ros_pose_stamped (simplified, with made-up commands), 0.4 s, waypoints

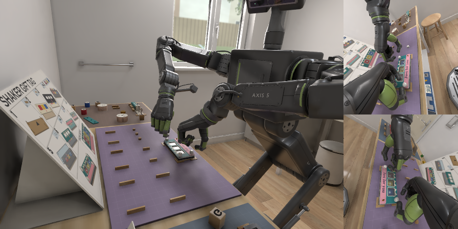R 413 -60 41, 1 -1 -100, 51 86 0, 9, tips 18 30 107, 18 64 108, 6 43 74, -10 40 66, -21 39 59. L 374 64 42, 0 0 -100, -48 88 0, 9, tips 18 -30 107, 18 -64 108, 6 -43 74, -10 -40 66, -22 -39 60. Base. Camera 683 568 345, -40 -86 -31, -91 40 5
right_pose: {position: {x: 0.4134, y: -0.0604, z: 0.0413}, orientation: {x: 0.265, y: 0.964, z: -0.003, w: 0.006}}
right_gripper: {position: 0.0090}
right_thumb: {thumb_x: 0.0176, thumb_y: 0.0296, thumb_z: 0.1067}
right_index: {index_x: 0.0179, index_y: 0.0639, index_z: 0.1079}
right_middle: {middle_x: 0.0063, middle_y: 0.0434, middle_z: 0.0740}
right_ring: {ring_x: -0.0097, ring_y: 0.0401, ring_z: 0.0660}
right_little: {little_x: -0.0212, little_y: 0.0391, little_z: 0.0594}
left_pose: {position: {x: 0.3737, y: 0.0637, z: 0.0415}, orientation: {x: -0.250, y: 0.968, z: 0.002, w: 0.001}}
left_gripper: {position: 0.0089}
left_thumb: {thumb_x: 0.0176, thumb_y: -0.0297, thumb_z: 0.1066}
left_index: {index_x: 0.0180, index_y: -0.0639, index_z: 0.1080}
left_middle: {middle_x: 0.0061, middle_y: -0.0433, middle_z: 0.0744}
left_ring: {ring_x: -0.0099, ring_y: -0.0401, ring_z: 0.0662}
left_little: {little_x: -0.0217, little_y: -0.0390, little_z: 0.0600}
base: {forward: 0.0000, left: 0.0000, turn_left: 0.000}

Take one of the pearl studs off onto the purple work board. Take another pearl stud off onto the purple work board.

right_pose: {position: {x: 0.4132, y: -0.0619, z: 0.0227}, orientation: {x: 0.260, y: 0.965, z: -0.003, w: 0.005}}
right_gripper: {position: 0.0092}
right_thumb: {thumb_x: 0.0176, thumb_y: 0.0297, thumb_z: 0.1067}
right_index: {index_x: 0.0178, index_y: 0.0638, index_z: 0.1079}
right_middle: {middle_x: 0.0063, middle_y: 0.0436, middle_z: 0.0740}
right_ring: {ring_x: -0.0098, ring_y: 0.0397, ring_z: 0.0663}
right_little: {little_x: -0.0212, little_y: 0.0386, little_z: 0.0598}
left_pose: {position: {x: 0.3737, y: 0.0633, z: 0.0255}, orientation: {x: -0.254, y: 0.967, z: 0.002, w: 0.005}}
left_gripper: {position: 0.0090}
left_thumb: {thumb_x: 0.0178, thumb_y: -0.0296, thumb_z: 0.1066}
left_index: {index_x: 0.0179, index_y: -0.0641, index_z: 0.1081}
left_middle: {middle_x: 0.0059, middle_y: -0.0432, middle_z: 0.0743}
left_ring: {ring_x: -0.0099, ring_y: -0.0402, ring_z: 0.0662}
left_little: {little_x: -0.0212, little_y: -0.0388, little_z: 0.0598}
base: {forward: 0.0000, left: -0.0001, turn_left: 0.000}
